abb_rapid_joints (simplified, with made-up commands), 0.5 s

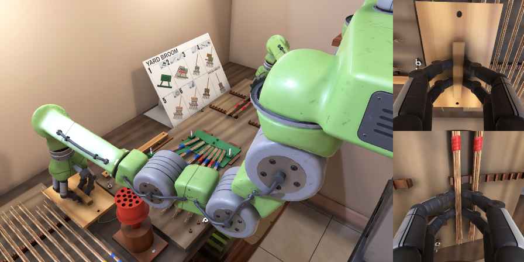R joints 43 19 58 21 43 -107 -9, 528 -562 40, 23 0 -97, 97 1 23, 8, tips 18 -12 147, 18 11 147, -18 12 147, -18 -13 147. L joints 14 25 49 35 126 141 22, 610 330 94, 0 0 -100, 0 100 0, 11, tips 18 13 146, 18 -15 146, -18 -15 146, -18 13 146. Torso joints 657. Base. Camera -34 554 748, 52 -61 -60, -77 -64 -2
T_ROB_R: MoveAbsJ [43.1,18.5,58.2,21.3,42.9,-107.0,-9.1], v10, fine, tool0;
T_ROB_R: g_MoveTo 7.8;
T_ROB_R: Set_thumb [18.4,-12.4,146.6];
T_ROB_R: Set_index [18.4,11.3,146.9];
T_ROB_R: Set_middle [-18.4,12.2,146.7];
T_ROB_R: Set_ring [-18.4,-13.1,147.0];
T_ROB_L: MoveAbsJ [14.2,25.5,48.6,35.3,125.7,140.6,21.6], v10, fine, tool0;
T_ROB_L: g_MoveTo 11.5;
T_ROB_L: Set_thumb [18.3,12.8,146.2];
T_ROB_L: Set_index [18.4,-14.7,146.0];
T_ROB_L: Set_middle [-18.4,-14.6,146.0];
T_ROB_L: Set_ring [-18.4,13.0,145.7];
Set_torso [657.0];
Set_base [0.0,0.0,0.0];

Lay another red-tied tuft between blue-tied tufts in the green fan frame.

T_ROB_R: MoveAbsJ [39.4,9.4,73.5,23.2,48.1,-118.3,-6.7], v150, fine, tool0;
T_ROB_R: g_MoveTo 0.0;
T_ROB_R: Set_thumb [18.4,-8.5,145.2];
T_ROB_R: Set_index [18.4,5.2,144.6];
T_ROB_R: Set_middle [-18.4,6.0,144.5];
T_ROB_R: Set_ring [-18.4,-6.6,144.6];
T_ROB_L: MoveAbsJ [14.2,25.4,48.7,35.3,125.6,140.6,21.5], v10, fine, tool0;
T_ROB_L: g_MoveTo 0.4;
T_ROB_L: Set_thumb [18.1,-9.3,135.1];
T_ROB_L: Set_index [17.4,16.3,129.0];
T_ROB_L: Set_middle [-18.4,15.4,130.1];
T_ROB_L: Set_ring [-18.4,-16.9,128.7];
Set_base [0.1,-0.1,0.0];
